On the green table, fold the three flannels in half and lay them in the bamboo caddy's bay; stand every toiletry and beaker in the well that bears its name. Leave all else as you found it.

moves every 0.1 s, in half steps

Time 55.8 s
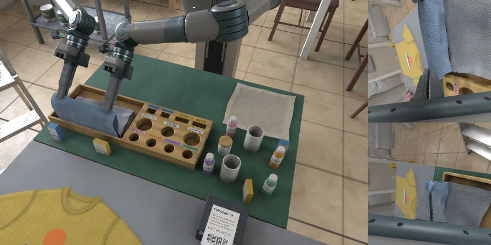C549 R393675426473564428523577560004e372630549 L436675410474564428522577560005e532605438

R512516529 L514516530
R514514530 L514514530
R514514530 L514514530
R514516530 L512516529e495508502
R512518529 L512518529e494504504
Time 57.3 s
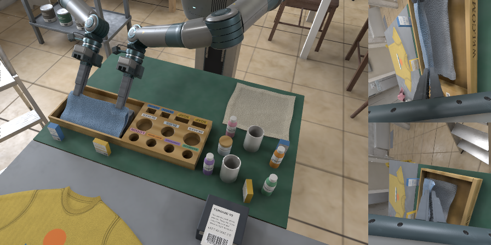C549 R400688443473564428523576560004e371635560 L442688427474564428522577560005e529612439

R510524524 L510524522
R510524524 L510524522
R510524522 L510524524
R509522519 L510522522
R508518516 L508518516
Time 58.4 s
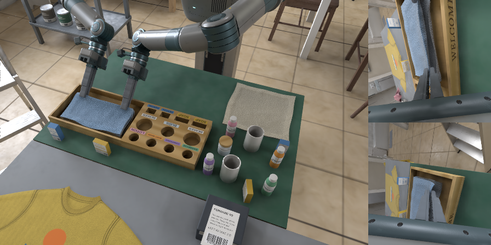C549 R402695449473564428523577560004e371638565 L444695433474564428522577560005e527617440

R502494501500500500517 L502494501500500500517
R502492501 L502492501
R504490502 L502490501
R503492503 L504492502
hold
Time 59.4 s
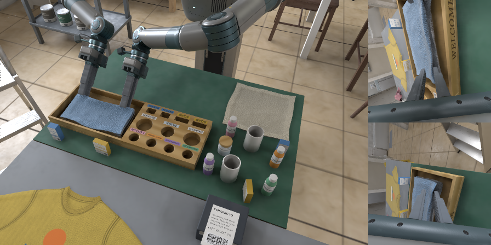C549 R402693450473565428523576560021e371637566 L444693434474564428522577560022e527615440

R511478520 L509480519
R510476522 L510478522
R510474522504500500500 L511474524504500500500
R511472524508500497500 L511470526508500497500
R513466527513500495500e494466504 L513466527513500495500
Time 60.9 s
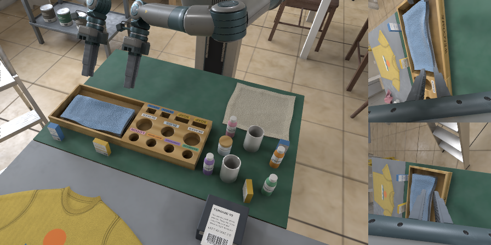C549 R407679461479579442528562574021e369626567 L449679445479579442528562574022e531606438

R514496504503500499534 L514498504503500499534
R526496506507500499500 L527498507505500498500e517494490
R544494510510500498500 L546496510510500498500e531492483
R561494515512500496500 L562494513512500496500
R580496521515498495500 L579494518515500495500
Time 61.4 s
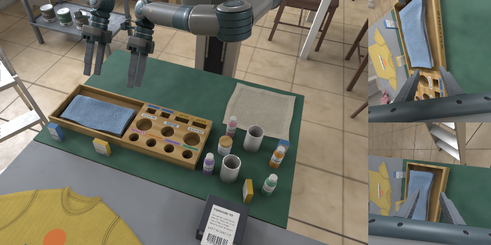C549 R413678463480582446529558576055e370625562 L455679447480582446528558577056e536604436

R592494523518500492500 L593494522518500492500
R601492523520500493500 L602492525521500491500
R605492524523500492500 L606492527523498492500
R607492525523498492500e529484395 L606492527523498492500
R607492525523500492500 L607492525521500491500e583494474
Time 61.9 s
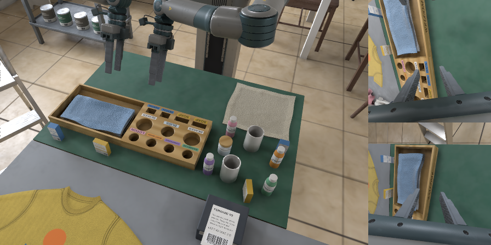C549 R433678467485589458531545584055e374624543 L475677452484589458530545584056e552604429

R605492524523500492500 L607494525521500491500
R605492523522500494500 L607492523521500491500
R607496519520500493500 L607496519521498491500
R607496514518498492500 L607496514519500491500
R608496511518500492500 L608498511518500492500
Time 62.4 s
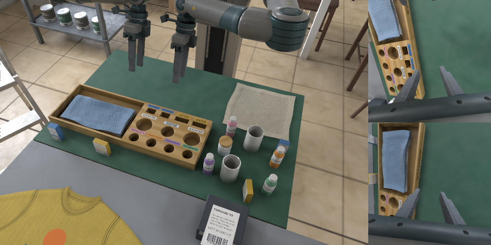C549 R455677471489595472533530589055e383621520 L497676456489595471533531589056e571603424

R608498506516500494500 L608498506516500492500
R608500502515500495500 L608500502516498494500
R607502497513498495500 L606500497513498495500
R605502492513500495500e580500412 L605502492513500495500
R605504488510500496500e582498417 L605504488510500496500
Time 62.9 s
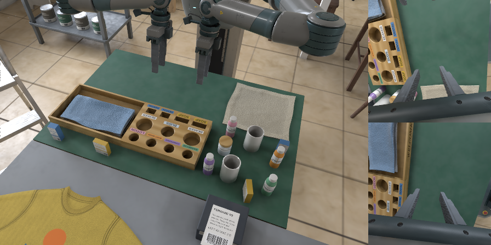C549 R477677471493598482534519592055e399620499 L519677456493598482533520592056e595605423

R603504482508500497500 L605506483510500496500
R604506481508500497500 L604506481509500495500
R603506478506498496500 L602508480508500497500
R601508477506500496500 L601508477506500496500e627510538
R601508477506500496500 L601508477506500496500
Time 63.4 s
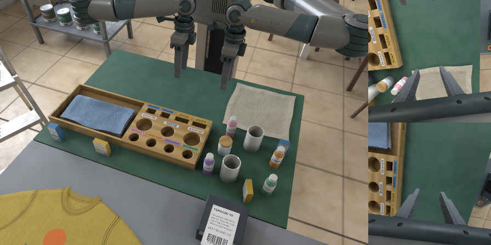C549 R498678467495599488534513593055e418621484 L540678451495599488534513593056e622608428

R601508477506500496500 L601506477506498496500
R599508476506500496500 L601506477506498496500
R599508476505498498500 L601506477506498496500
R599506476505498498500 L599508476506500496500
R599506476505500498500 L599508476506500496500
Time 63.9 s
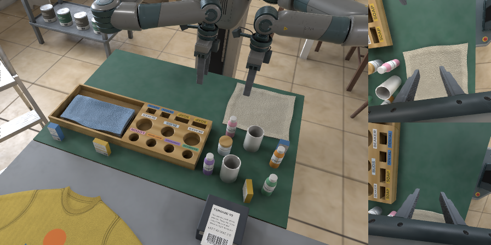C549 R519680461497600494534507594055e438623474 L562680446497600493534508594056e647612440

R599506476506500496500 L598508478506500496500
R599508476504500495500 L598506478506500496500
R596510477504500495500 L598508478505500498500
R594512478503500497500 L594510478505500498500
R584520481503500497500 L584520481505500498500
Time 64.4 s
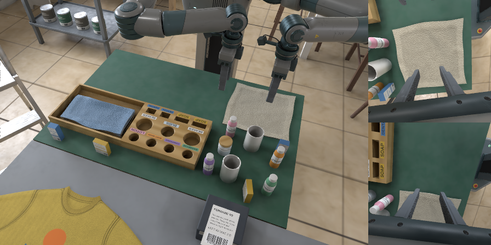C549 R540683456499600498534502594055e457624468 L582682441499600498534503594056e667616457

R572528483503500497500 L572528483
R556538486 L555538488503500497500
R539544490 L541544491
R526548496 L528548496
R519548497 L519548497
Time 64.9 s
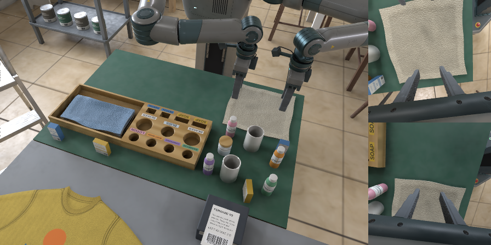C549 R552691453500600500534500594055e469629467 L594691438500600501534500594056e674619466

R513548499 L513546499
R512544498 L512544498
R508540501 L509538499
R506534502 L504532500
R502526501 L502526501e499502497
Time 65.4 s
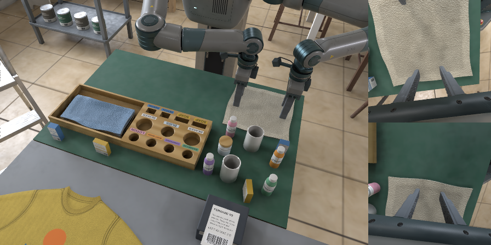C549 R554700452500600500534500594055e471634468 L597700437500600501534500594056e675621467

R499524502 L499524502e496498494
R499520502 L499518502
R499516502 L499516502
R499510502 L498512504
R499508502 L498508504
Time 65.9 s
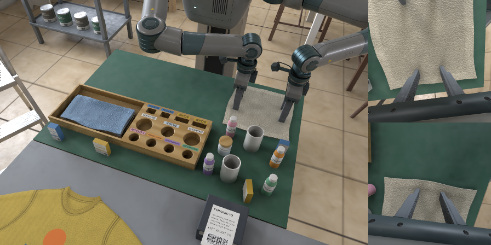C549 R554704452500600500534500594055e471637468 L597704437500600500534500594056e674621466

hold
hold
hold
R499504502500500500497 L499504502500500500497
R499504502500500500496
L498504504500500500497
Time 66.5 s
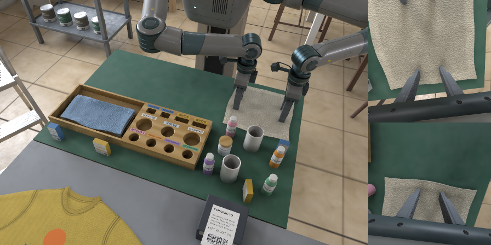C549 R554705452500600500534500594052e471637468 L597705437500600500534500594053e674621466

R499504502500500500497
L498504504500500500497
R499504502500500500497
L499504502500500500497
R499504502500500500497
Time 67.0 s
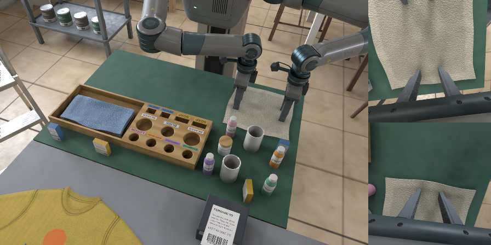C549 R554705452500600500534500594048e471637468 L597705437500600500534500594047e674621466

L499504502502500501497
R499504502500498500497
L499504502500500500497
R499504502500500500497
L500504504500500500497
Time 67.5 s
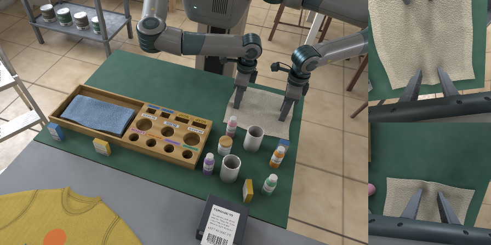C549 R554705452500600500534500594041e471637468 L597705437500600500534500594043e674621466

R499504502500500500497
L500504504500500500497
R499504502500500500497
L499504502500500500497
R499504502500500500497
